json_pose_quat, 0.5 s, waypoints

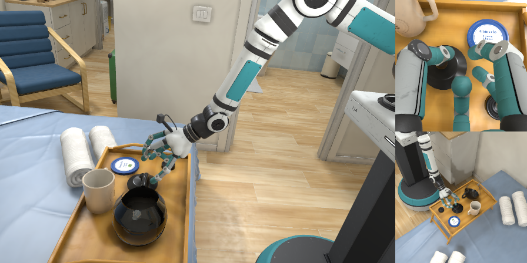R 754 -54 280, 75 5 -66, -49 -61 -62, 34, tips 0 -28 147, 27 -9 146, 15 20 147, 13 -17 93, -79 -26 147. Camera 661 711 835, -5 -87 -50, -99 0 10
{"arm": {"position": [0.754, -0.054, 0.280], "rotation": [0.204, -0.822, 0.390, -0.362], "gripper": 0.034, "thumb": [0.000, -0.028, 0.147], "index": [0.027, -0.009, 0.146], "middle": [0.015, 0.020, 0.147], "ring": [0.013, -0.017, 0.093], "little": [-0.079, -0.026, 0.147]}}

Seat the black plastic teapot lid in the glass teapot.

{"arm": {"position": [0.743, -0.017, 0.273], "rotation": [0.198, -0.824, 0.388, -0.363], "index": [0.028, -0.009, 0.147]}}
